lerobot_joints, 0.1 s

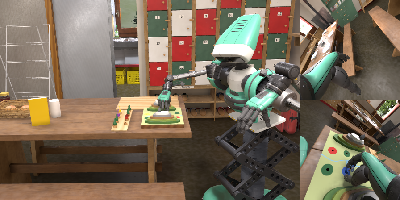R joints 122 113 -116 115 114 -61 -57, 379 -405 41, 1 6 -100, 63 78 5, 24, tips 15 28 124, 24 67 126, 7 66 125, -10 41 62, -22 40 56. L joints -27 71 85 105 88 -98 -4, 374 544 285, -1 0 -100, -100 0 1, 96, tips 15 12 123, 21 -106 124, 4 -106 125, -13 -107 122, -28 -104 102. Torso joints 154. Base. Camera 987 1407 693, -25 -92 -29, -96 27 -3
{"right_j1.pos": 122.1, "right_j2.pos": 113.4, "right_j3.pos": -115.8, "right_j4.pos": 115.2, "right_j5.pos": 113.5, "right_j6.pos": -60.8, "right_j7.pos": -57.4, "right_grip.pos": 25, "right_thumb_x.pos": 15.3, "right_thumb_y.pos": 27.6, "right_thumb_z.pos": 124.5, "right_index_x.pos": 24.1, "right_index_y.pos": 66.6, "right_index_z.pos": 125.9, "right_middle_x.pos": 6.6, "right_middle_y.pos": 66.3, "right_middle_z.pos": 125.5, "right_ring_x.pos": -9.9, "right_ring_y.pos": 41.4, "right_ring_z.pos": 62.4, "right_little_x.pos": -21.8, "right_little_y.pos": 39.8, "right_little_z.pos": 56.3, "left_j1.pos": -26.6, "left_j2.pos": 71.1, "left_j3.pos": 85.1, "left_j4.pos": 104.8, "left_j5.pos": 87.9, "left_j6.pos": -97.9, "left_j7.pos": -4.1, "left_grip.pos": 100, "left_thumb_x.pos": 15.1, "left_thumb_y.pos": 12.0, "left_thumb_z.pos": 123.1, "left_index_x.pos": 21.1, "left_index_y.pos": -105.7, "left_index_z.pos": 124.2, "left_middle_x.pos": 4.0, "left_middle_y.pos": -106.2, "left_middle_z.pos": 125.3, "left_ring_x.pos": -12.5, "left_ring_y.pos": -106.9, "left_ring_z.pos": 121.5, "left_little_x.pos": -28.1, "left_little_y.pos": -104.4, "left_little_z.pos": 102.2, "t1.pos": 153.9, "forward.pos": 0.0, "left.pos": 0.0, "turn_left.pos": 0.0}

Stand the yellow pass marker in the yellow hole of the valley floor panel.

{"right_j1.pos": 122.1, "right_j2.pos": 113.5, "right_j3.pos": -115.4, "right_j4.pos": 115.3, "right_j5.pos": 113.6, "right_j6.pos": -61.2, "right_j7.pos": -57.2, "right_grip.pos": 25, "right_thumb_x.pos": 15.4, "right_thumb_y.pos": 27.0, "right_thumb_z.pos": 124.5, "right_index_x.pos": 24.1, "right_index_y.pos": 66.7, "right_index_z.pos": 125.8, "right_middle_x.pos": 6.5, "right_middle_y.pos": 66.4, "right_middle_z.pos": 125.4, "right_ring_x.pos": -9.9, "right_ring_y.pos": 41.4, "right_ring_z.pos": 64.0, "right_little_x.pos": -21.7, "right_little_y.pos": 40.1, "right_little_z.pos": 57.8, "left_j1.pos": -26.6, "left_j2.pos": 71.1, "left_j3.pos": 85.1, "left_j4.pos": 104.8, "left_j5.pos": 87.9, "left_j6.pos": -97.9, "left_j7.pos": -4.1, "left_grip.pos": 100, "left_thumb_x.pos": 15.0, "left_thumb_y.pos": 12.0, "left_thumb_z.pos": 123.1, "left_index_x.pos": 21.1, "left_index_y.pos": -105.7, "left_index_z.pos": 124.2, "left_middle_x.pos": 4.0, "left_middle_y.pos": -106.2, "left_middle_z.pos": 125.3, "left_ring_x.pos": -12.5, "left_ring_y.pos": -106.9, "left_ring_z.pos": 121.5, "left_little_x.pos": -28.1, "left_little_y.pos": -104.4, "left_little_z.pos": 102.2, "t1.pos": 153.9, "forward.pos": 0.0, "left.pos": 0.1, "turn_left.pos": 0.0}
